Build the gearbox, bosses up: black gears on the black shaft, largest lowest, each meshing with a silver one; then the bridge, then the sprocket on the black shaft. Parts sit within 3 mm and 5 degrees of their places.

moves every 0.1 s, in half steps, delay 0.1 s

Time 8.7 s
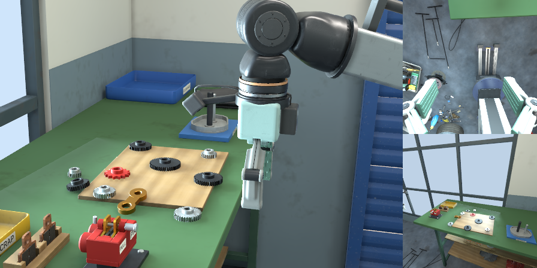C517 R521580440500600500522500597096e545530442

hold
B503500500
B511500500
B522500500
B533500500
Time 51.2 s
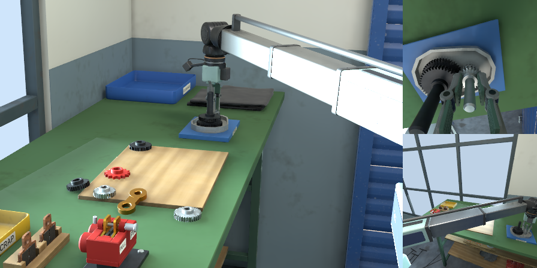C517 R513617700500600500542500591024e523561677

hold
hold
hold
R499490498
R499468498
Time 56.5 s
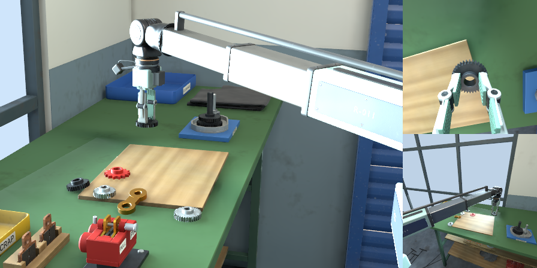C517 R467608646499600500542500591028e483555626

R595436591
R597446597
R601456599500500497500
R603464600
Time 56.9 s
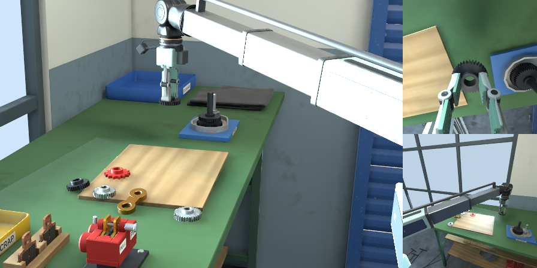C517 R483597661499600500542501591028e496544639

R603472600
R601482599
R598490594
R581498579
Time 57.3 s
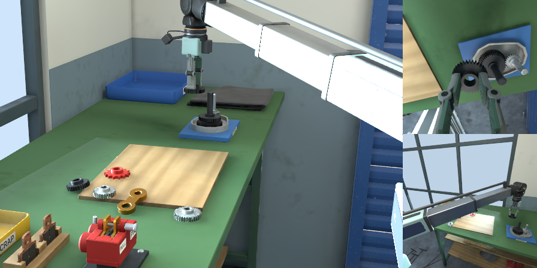C517 R500593678500600500542500591028e510540654

R561500559
R536502533
R517500515
hold
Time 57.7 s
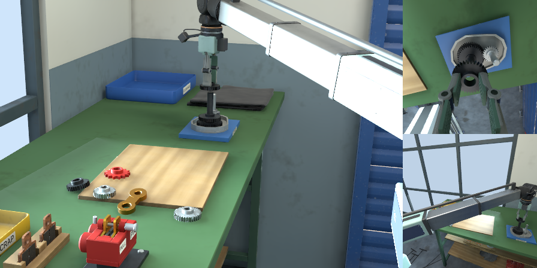C517 R509593687500600500542500591028e520540665

hold
hold
R500508500
R500516500498500501500
R500524500
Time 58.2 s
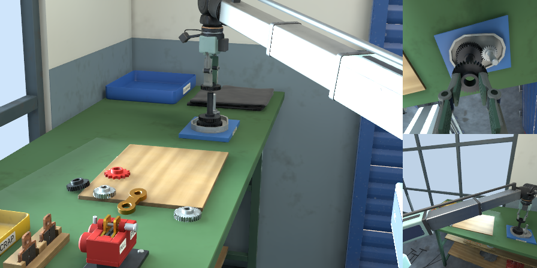C517 R510594687500600500542500591028e521540665

R500526500
R500536500
R500548500
R500564500
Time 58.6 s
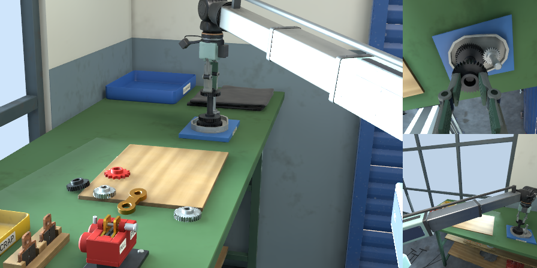C517 R510599687499600500542501591028e521544665

R500572500
R500564500
R500550500
R500528500
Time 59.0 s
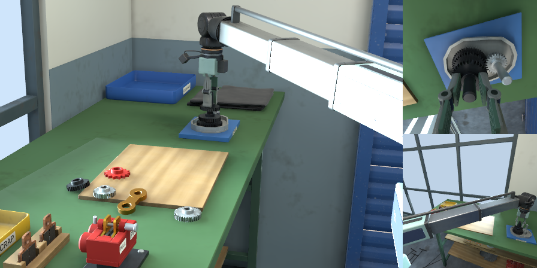C517 R510610687500600499542501591028e521554665

hold
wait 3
R500502500500500500510
hold
hold
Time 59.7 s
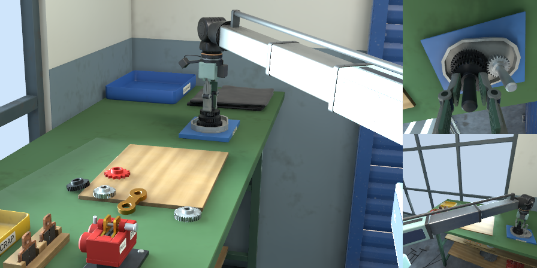C517 R510612687499600500542501591028e521557665

hold
R500496500
R500478500
R500454500
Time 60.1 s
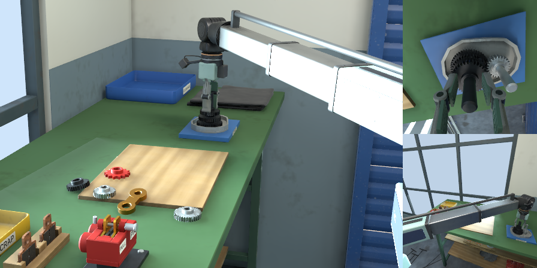C517 R510613687499600500542501591038e521557665

R499420496
R495400486500500500504
R479416453
R459448418
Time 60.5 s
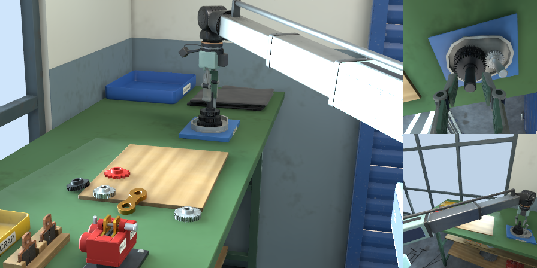C517 R510602687499600500542500591038e521548665

R447486389
R440504377
R442514376
R441518374
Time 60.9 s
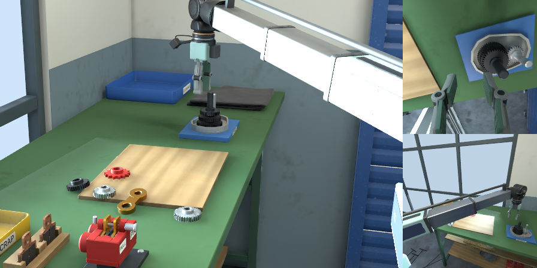C517 R502596671500600500542500591042e514543650

R441520374
R441520374
R441520374
R441520374
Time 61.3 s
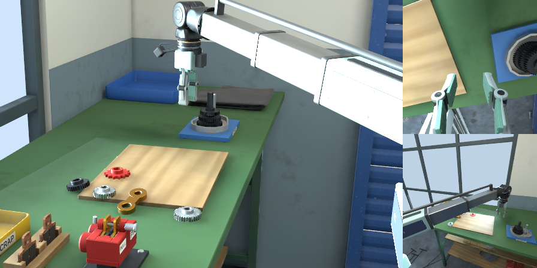C517 R492599651500600500542500591042e506546630

R441520374
R441520374500500503500
R441522374
R441522374
